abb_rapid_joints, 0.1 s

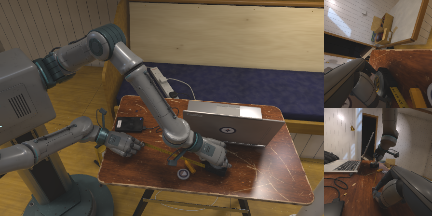R joints 93 -11 65 101 -9 74 -54, 387 317 777, 16 65 -74, 93 16 34, 0, tips 16 42 120, 17 53 120, 7 32 70, -8 28 65, -17 31 56. L joints 131 18 -6 86 72 35 -114, 632 466 792, -9 51 -86, -95 -30 -9, 43, tips 18 -4 123, 13 -91 121, 7 -33 70, -8 -29 64, -17 -31 57. Torso joints 666. Camera 927 -23 1552, -56 47 -68, 65 76 -2
T_ROB_R: MoveAbsJ [92.9,-10.8,65.2,101.0,-8.8,74.2,-53.9], vmax, fine, tool0;
T_ROB_R: g_MoveTo 0.0;
T_ROB_R: Set_thumb [15.8,41.7,120.1];
T_ROB_R: Set_index [17.3,53.0,120.2];
T_ROB_R: Set_middle [6.7,32.1,70.3];
T_ROB_R: Set_ring [-8.0,28.3,64.6];
T_ROB_R: Set_little [-16.9,30.5,56.2];
T_ROB_L: MoveAbsJ [131.2,18.1,-5.6,85.8,71.7,34.6,-113.5], vmax, fine, tool0;
T_ROB_L: g_MoveTo 43.4;
T_ROB_L: Set_thumb [18.0,-3.5,122.8];
T_ROB_L: Set_index [12.7,-91.2,121.5];
T_ROB_L: Set_middle [6.6,-32.6,69.8];
T_ROB_L: Set_ring [-7.5,-28.5,63.8];
T_ROB_L: Set_little [-17.2,-30.8,56.6];
Set_torso [665.9];

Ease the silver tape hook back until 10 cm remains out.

T_ROB_R: MoveAbsJ [93.0,-10.8,65.3,100.9,-8.8,74.2,-53.9], vmax, fine, tool0;
T_ROB_R: Set_thumb [20.8,73.3,100.7];
T_ROB_R: Set_index [24.4,18.8,99.7];
T_ROB_R: Set_middle [6.7,32.1,70.1];
T_ROB_R: Set_ring [-8.2,28.4,63.2];
T_ROB_R: Set_little [-16.5,30.5,56.7];
T_ROB_L: MoveAbsJ [130.1,17.4,-5.5,85.0,71.5,36.2,-111.9], vmax, fine, tool0;
T_ROB_L: g_MoveTo 28.2;
T_ROB_L: Set_thumb [21.1,-47.2,112.8];
T_ROB_L: Set_index [17.7,-47.9,118.0];
T_ROB_L: Set_middle [6.6,-32.7,69.4];
T_ROB_L: Set_ring [-7.7,-28.6,62.3];
T_ROB_L: Set_little [-16.5,-30.9,57.3];
